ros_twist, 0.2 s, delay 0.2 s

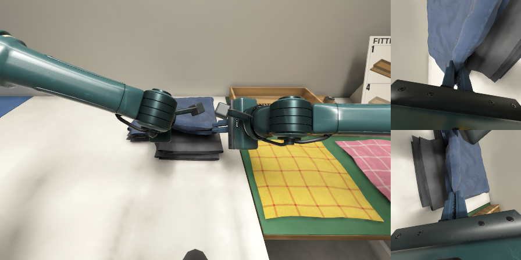R 500 -60 897, 66 47 -58, 66 1 75, 3. L 534 92 889, 75 12 -65, -65 1 -76, 8. Base. Head 0 38. Camera 116 0 1187, 79 0 -61, 0 -100 0

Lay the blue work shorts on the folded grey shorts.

right_twist: {linear: {x: -0.030, y: 0.000, z: -0.045}, angular: {x: 0.00, y: 0.05, z: 0.00}}
right_gripper: {position: 0.004}
left_twist: {linear: {x: -0.025, y: 0.003, z: -0.036}, angular: {x: 0.00, y: 0.03, z: 0.00}}
left_gripper: {position: 0.004}
cmd_vel: {linear: {x: 0.000, y: 0.000}, angular: {z: 0.00}}
head: {pan: 0.00, tilt: 0.00}
